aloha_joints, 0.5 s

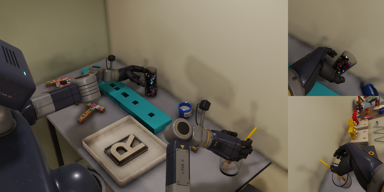R joints 35 56 -61 96 -11 -93 135, 645 -273 183, 88 5 -47, 4 -100 -4, 32, tips 15 23 124, 21 71 125, 4 70 125, -12 71 122, -28 73 109. L joints 4 83 115 43 -22 -61 -30, 762 312 87, 48 -79 -38, -85 -52 0, 84, tips 15 2 124, 24 -96 126, 6 -96 125, -10 -40 66, -21 -39 59. Torso joints 461. Base. Camera -89 -632 926, 53 60 -59, 73 -68 -2
[0.063, 1.440, 2.004, 0.748, -0.377, -1.060, -0.521, 0.87, 0.015, 0.002, 0.124, 0.024, -0.096, 0.126, 0.006, -0.096, 0.125, -0.010, -0.040, 0.066, -0.021, -0.039, 0.059, 0.606, 0.969, -1.063, 1.682, -0.192, -1.623, 2.365, 0.34, 0.015, 0.023, 0.124, 0.021, 0.071, 0.125, 0.004, 0.070, 0.125, -0.012, 0.071, 0.122, -0.028, 0.073, 0.109, 0.461, 0.000, 0.000, 0.000]

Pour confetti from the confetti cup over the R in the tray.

[0.043, 1.425, 2.046, 0.698, -0.380, -0.985, -0.541, 0.87, 0.015, 0.003, 0.124, 0.024, -0.096, 0.126, 0.006, -0.096, 0.125, -0.010, -0.040, 0.066, -0.021, -0.039, 0.059, 0.605, 0.970, -1.062, 1.683, -0.192, -1.624, 2.364, 0.34, 0.015, 0.023, 0.124, 0.021, 0.071, 0.125, 0.004, 0.070, 0.125, -0.012, 0.071, 0.121, -0.027, 0.072, 0.110, 0.461, 0.000, 0.000, 0.000]
